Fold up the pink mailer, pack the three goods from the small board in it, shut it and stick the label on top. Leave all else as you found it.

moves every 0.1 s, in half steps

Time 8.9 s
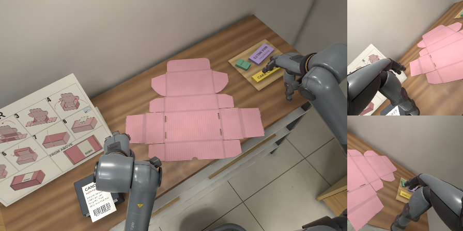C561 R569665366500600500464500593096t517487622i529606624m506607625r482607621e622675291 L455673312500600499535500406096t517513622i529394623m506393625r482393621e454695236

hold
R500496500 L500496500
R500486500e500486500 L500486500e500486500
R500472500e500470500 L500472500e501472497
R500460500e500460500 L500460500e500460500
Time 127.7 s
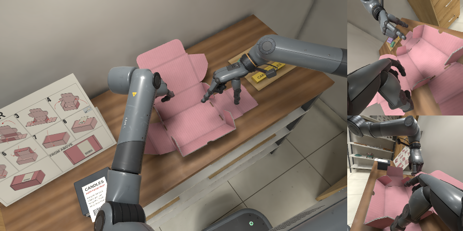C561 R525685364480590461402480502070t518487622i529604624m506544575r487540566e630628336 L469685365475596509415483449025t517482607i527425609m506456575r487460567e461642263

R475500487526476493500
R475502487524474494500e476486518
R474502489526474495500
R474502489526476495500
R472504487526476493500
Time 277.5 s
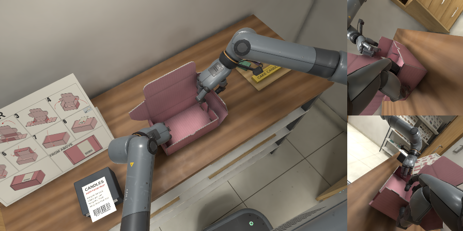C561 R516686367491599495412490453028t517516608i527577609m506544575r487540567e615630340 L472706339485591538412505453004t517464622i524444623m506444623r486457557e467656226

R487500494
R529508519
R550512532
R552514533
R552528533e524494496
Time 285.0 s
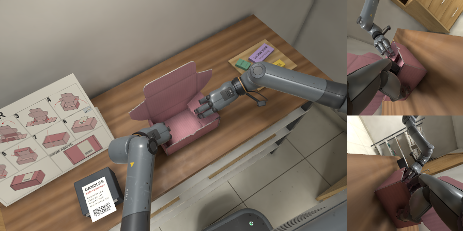C561 R514701364443580516431464437047t517514623i527580624m506575624r487540567e624645324 L472706339485591538412505453004t517464622i524444623m506444623r486457557e467656226

R505514504508498509500i500500501m500496500
R503512505509502503500m500496500
R503512505509504496500m500496500
R505510504506506491500i500500499m500501500
R503508505506508487500t501512499i500494499m500496499r500500498
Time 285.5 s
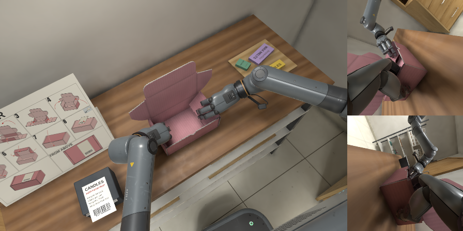C561 R515703364442578523431467435046t517515623i527582625m506572625r487540567e626646322 L472706339485591538412505453004t517464622i524444623m506444623r486457557e467656226

R504508507507510486500t502524496i499488498m500490496r500500497
R506510506507510486500t502530493i499484498m500485495r500500497
R506508506506510487500r500500497e514484510
Rt502521493i499488498m500485496r500500497
R501504502501502497500i499490498m500485496r500500497
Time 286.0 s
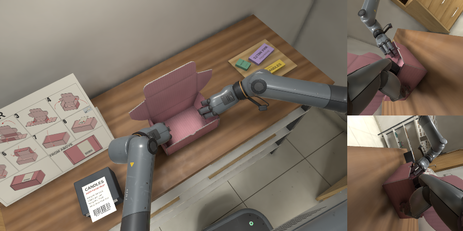C561 R517704365453582532423479439017t517533621i526568623m506564622r487541562e629643324 L472706340485591538412505453004t517464622i524444623m506444623r486457557e467656226

Rt503520493i499490498m500484495
Rt504522492i499490498m500484494r500500497
Rm500484494
Rt504523491i499490497m500483493r500501497
Rt504523491m500482493
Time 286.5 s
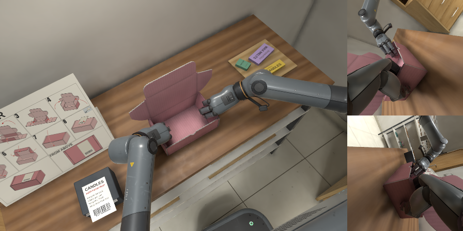C561 R517704365453582532423480439012t516535621i525564623m506561624r487541558e629643324 L472706340485591538412505453004t517464622i524444623m506444623r486457557e467656226

hold
hold
hold
hold
R498500504498504494500t505524490i500492498m500483492r500501499
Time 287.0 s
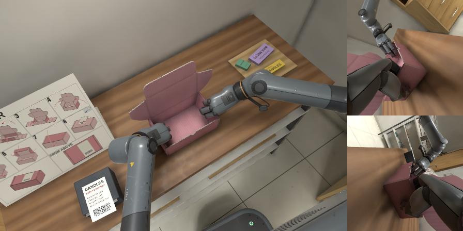C561 R517704365453582532423480439010t516535622i525563623m506560624r487542557e629643324 L472706340485591538412505453004t517464622i524444623m506444623r486457557e467656226

R499498503497508485500
R500496504495510482500
R500496504495510482500
R503498505497508481500 L500514500
R503498505498508482500
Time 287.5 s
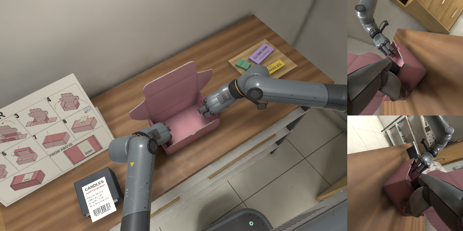C561 R518704365470590533417492446008t516537621i525561623m506559624r486543556e628640327 L472706340485591538412505454003t517463622i524443623m506443623r486457557e467656226

R503502505498506489500
R503506505
R503506505
hold
hold
Rt504515497i499488495m500488494
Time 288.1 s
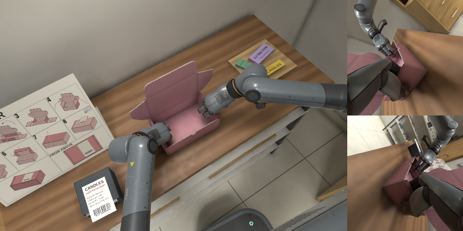C561 R518704366474591533415495447007t516537621i525561623m506559624r486543556e627640328 L472706340485591539412505454003t517463622i524443623m506443623r486457557e467656226

Rt505516496
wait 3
Ri499490496
Rt504517494
Lt505478491i499513494m500509496
hold
hold
R505506504498498504500
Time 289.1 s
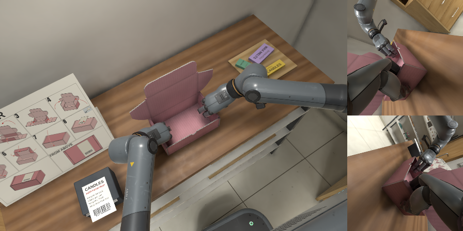C561 R518704365474591533415495447007t516536623i525560623m506559624r486543556e627640328 L472706340485591539412505454004t517463622i524443623m506443623r486457557e467656226

R507510503494496509500
R506516501
R506520501495500503500
R506526501
R504530502
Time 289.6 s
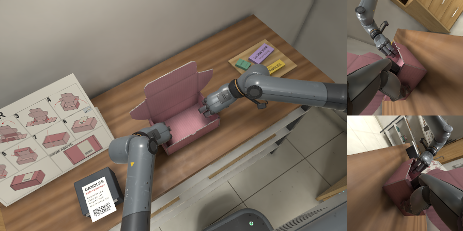C561 R518705366469590530416489446005t515537623i525559622m506558623r486543556e627640327 L472706340485591539412505454004t517463622i524443623m506443623r486457557e467655226

R504532500
R506536501
Rm500489494
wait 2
R508536502
R509538503
hold
R509538503
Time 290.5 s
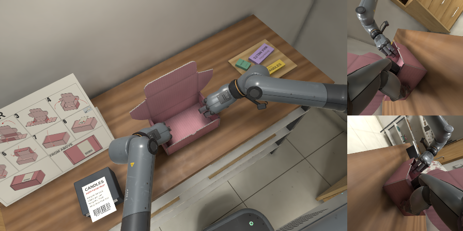C561 R518705366468590531417489446004t516537623i525557621m506557622r486543556e627641327 L472706340485591539412505454004t517463622i524443623m506443623r486457557e467656226

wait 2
Rt498490500i500499500m500499500
Rt498488499i500499500
Rt498488499i500499500
Ri500500499m500500499r500500501
Rt500501501i500501500m500500499
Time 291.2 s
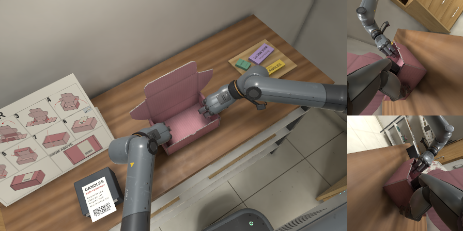C561 R517706365468590531417489446016t514525622i524557622m506557623r486543555e627641327 L472706340485591539412505454004t517463622i524443623m506443623r486457557e467656226

Rt501505501m500499500
Rm500499500
Rt501504500i500499500
Rt500502500
hold
hold
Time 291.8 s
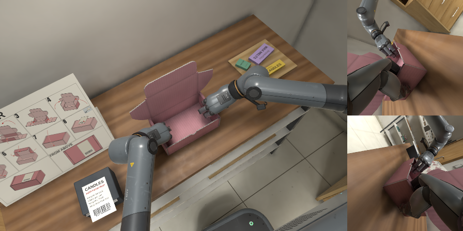C561 R518705365468590531417489446011t515530623i525558622m506557623r486543555e627641327 L472706340485591539412505454004t517463622i524443623m506443623r486457557e467656226

R508532502t502500501i501508503m500503502r501497511 L500518500500498496500t502489496i500507497m500505498
R506532501t503504499i501506502m500501501 L501524502500500493500t500499500i500501500m500501500
R502532499t503508498i500502501m500499500r500498507 L501528502500502493500t500501500i500499500m500499500
R499534498t501500501i500499501m500504501r500500507 L502528503502502492500t501500500i500498500m500498500
R496536498495498496500r500500508 L502530503
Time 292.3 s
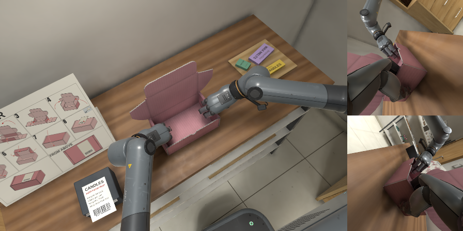C561 R518705366468589531416488447010t517535622i525562624m506560624r487540560e627641327 L473707340489590542412511454009t517467623i525442623m506442623r486457556e468656226

L501532502i500500501m500499500
Rt500499500m500501500r500502508 Lt501496499i500501500
R496536498r500502509 L498530501t501495499r500500502
Rm500499500r500502510 Lt501494498
Rr500503510 Lt501493498
Rr500503510 Lr500500503
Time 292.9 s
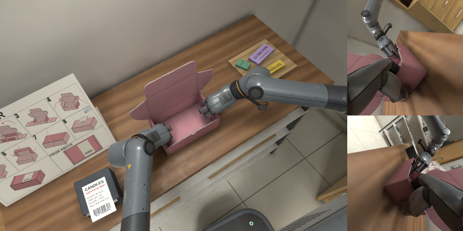C561 R518705366466589531417487446014t517531624i525562625m506562625r487539563e627641326 L473707340489590543412511454010t517468623i524443623m506441623r486457555e468656226

Rr500504511 Lt501492498
R495536496t500498500i500503500m500502500r500503510 Lt501495498i500496500m500497500
R495528496t500492500i501508500m500508500r500503511 L500522500t501504499i501489501m500489500r500502507
R495520496t500487500i501513500m500513500r500503511 L501514502493502497500t501507500i501488502m500489501r501504509
R495514496t500483500i502516500m500517500 L501506502t500509501i501491501m500491501r500502510
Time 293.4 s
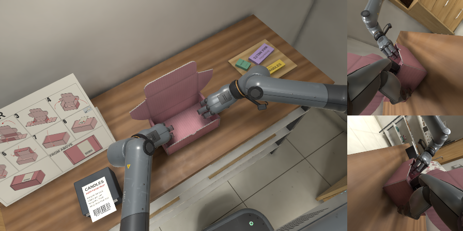C561 R518705365467590530416488446034t517522624i526572625m506572625r487540567e627641327 L473707340490590542412511455025t518472622i525432624m506431624r487460560e467656225

R496508498t500483500i502517500m500517500r500503509 L499500503r500500509
R494502499i501511500 L499494503t499504501i500498500r500500509
R494494499 L499488503r500499510
R496484498r500502505 L498478501
R498472497499500498500r500501502 L499464498500498500500r500499499
